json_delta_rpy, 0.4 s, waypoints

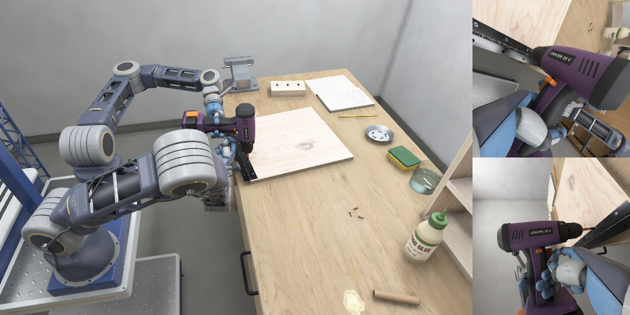R 587 155 175, -20 76 61, 56 60 -57, 0, tips 27 66 80, 25 93 101, 5 34 54, -9 32 49. L 585 162 198, -12 -95 30, -11 31 94, 22, tips 12 -21 102, 17 -62 104, 4 -49 104, -11 -54 102. Camera 559 -586 759, 7 73 -68, 99 -14 -4

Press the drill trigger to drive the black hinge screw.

{"right": {"position": {"x": 1.4, "y": -0.3, "z": 2.8}, "rotation": {"roll": 0.6, "pitch": -1.0, "yaw": -0.4}, "thumb": {"thumb_x": 0.3, "thumb_y": -0.8, "thumb_z": 0.8}, "index": {"index_x": 5.3, "index_y": -10.4, "index_z": 3.3}, "middle": {"middle_x": 0.0, "middle_y": 0.0, "middle_z": -0.1}, "ring": {"ring_x": 0.1, "ring_y": -0.3, "ring_z": 0.2}}, "left": {"position": {"x": 1.7, "y": 1.4, "z": -6.9}, "rotation": {"roll": -0.5, "pitch": 0.5, "yaw": -0.7}, "grip": 0.08, "thumb": {"thumb_x": 3.7, "thumb_y": -27.3, "thumb_z": -8.9}, "index": {"index_x": -0.2, "index_y": 10.2, "index_z": -1.5}, "middle": {"middle_x": -0.1, "middle_y": 6.1, "middle_z": -2.3}, "ring": {"ring_x": 0.0, "ring_y": 1.0, "ring_z": 0.1}}}
